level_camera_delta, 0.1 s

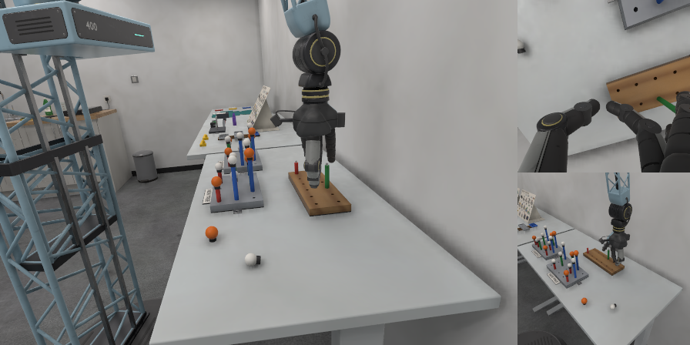R 117 249 677, -2 100 1, 29 -1 96, 10, tips 0 -19 175, 30 121 161, 0 14 176, -30 121 161. Camera 364, -3 32 95, 100 8 0

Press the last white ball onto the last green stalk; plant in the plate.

R467510465499491491530t500486501i500503497m500517503r500503497
